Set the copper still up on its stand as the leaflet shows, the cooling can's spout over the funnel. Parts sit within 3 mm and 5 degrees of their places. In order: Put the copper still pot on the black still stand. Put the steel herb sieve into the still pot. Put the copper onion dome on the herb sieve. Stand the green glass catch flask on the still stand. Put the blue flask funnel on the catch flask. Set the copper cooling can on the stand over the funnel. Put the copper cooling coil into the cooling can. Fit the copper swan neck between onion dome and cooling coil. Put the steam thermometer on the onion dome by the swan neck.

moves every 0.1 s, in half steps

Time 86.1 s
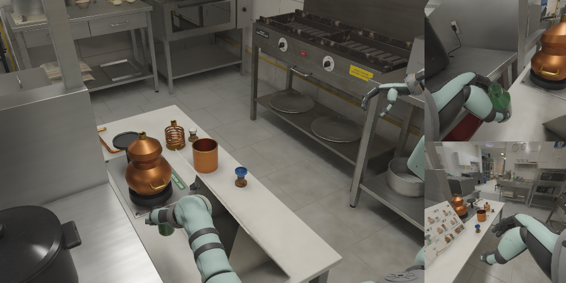C533 R618639500442575466450500587046t513510605i518569605m503568605e724638489 L461694449501582557600500499042t513488604i518434605m503433605e514672356

L500390497
L502388496
L503388498
L502388499e503460532
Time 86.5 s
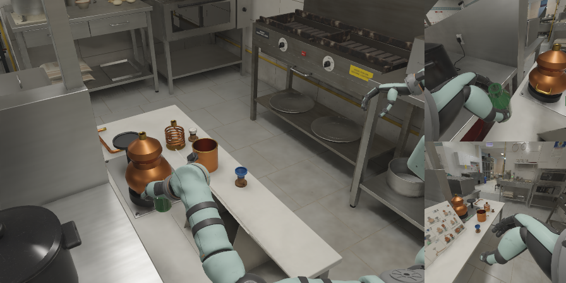C533 R618639500442575467450500587046t513510605i518569605m503568605e724638489 L461670449501582557600500499042t513488604i518434605m503433605e514661358

L502394499
L503402498
L502414496
L502426496
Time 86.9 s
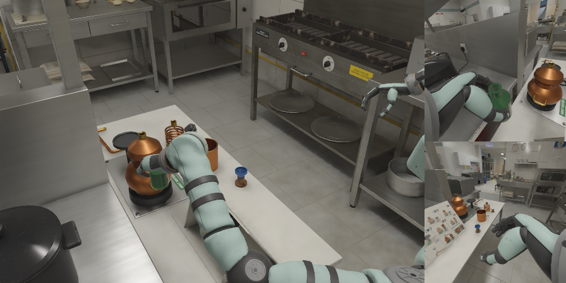C533 R618639500442575467450500587046t513510605i518569605m503568605e724638489 L461650449501582557600500499042t513488604i518434605m503433605e515651364

L502444499
L502460499
L502476499
L502488499
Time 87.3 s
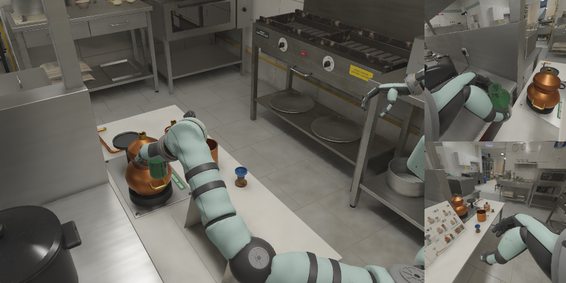C533 R618639500442574466450500587046t513510605i518569605m503568605e724638489 L461644449501582557600500499042t513488604i518434605m503433605e517646368

hold
hold
hold
B500496507
B500488519
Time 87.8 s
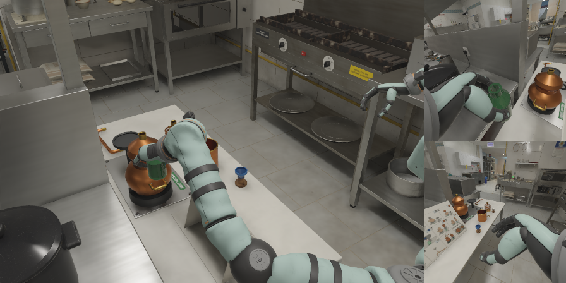C533 R617639500443575466449500586046t513510605i518569605m503568605e723638490 L460644446500582557600500501042t513488604i518434605m503433605e517646367

B501479532
B501472543
B502466554
B502460563
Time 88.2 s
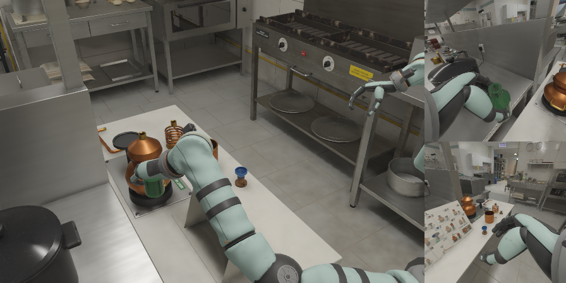C533 R608639503448575458437500578046t513510605i518569605m503568605e716638505 L461643427491582557599500515042t513488604i518434605m503433605e527646358

B503456568
B503454572
B503453574
B503453573
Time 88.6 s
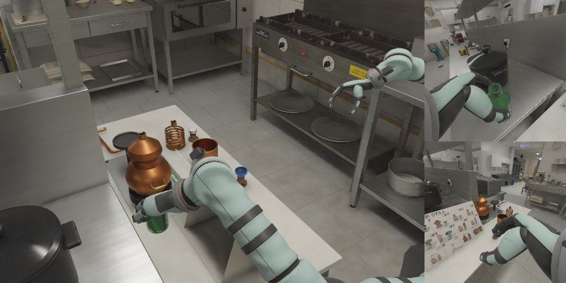C533 R594639504459575447421500562046t513510605i518569605m503568605e699638530 L468643397479582553593500537042t513488604i518434605m503433605e547646344

B503456569
B503460562
B502465554
B501472544
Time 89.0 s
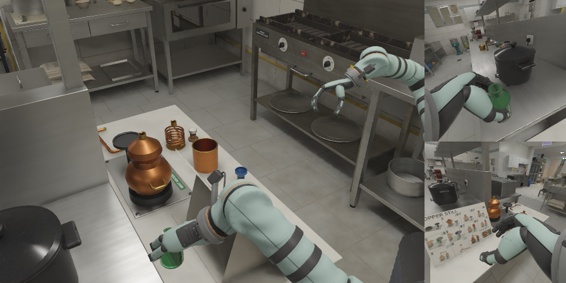C533 R583640503469574441411501546046t513510605i518569605m503568605e680638548 L477643375470582548585500553042t513488604i518434605m503433605e567646337

B501480532
B501488519
B500495507
B500497502
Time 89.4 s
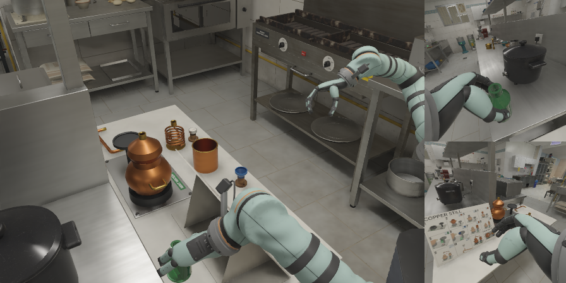C533 R580639502472574439409501542046t513510605i518569605m503568605e672638553 L481644369467582547582500557042t513488604i518434605m503433605e574646335

B501495502
B502492504
B502488505
B503484507
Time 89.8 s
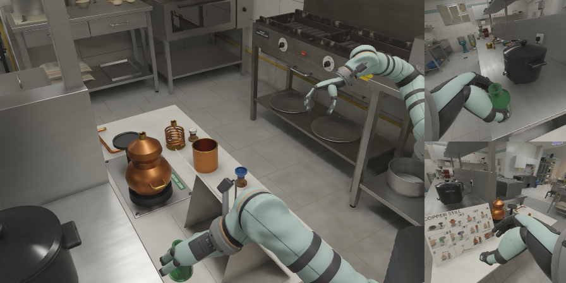C533 R579639504473575439409500541046t513510605i518569605m503568605e671638556 L482644370467582547581500558042t513488604i518434605m503433605e575646337

B504480509
B504477510
B504474512
B505471514
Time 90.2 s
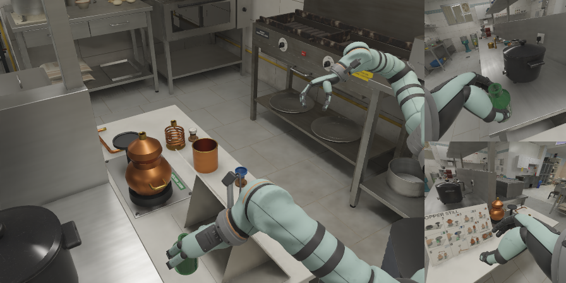C533 R577639511475575438407500537046t513510605i518569605m503568605e667638566 L484643374465582546579500561042t513488604i518434605m503433605e578646344

B506467515
B507464516
B507461518
B507458519
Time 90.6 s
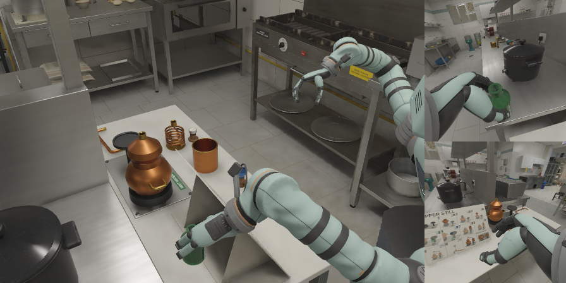C533 R573639521478575437406500533046t513510605i518569605m503568605e661638581 L487644379463582544577500564042t513488604i518434605m503433605e583646354

B508455520
B509453522
B510450523
B510447524
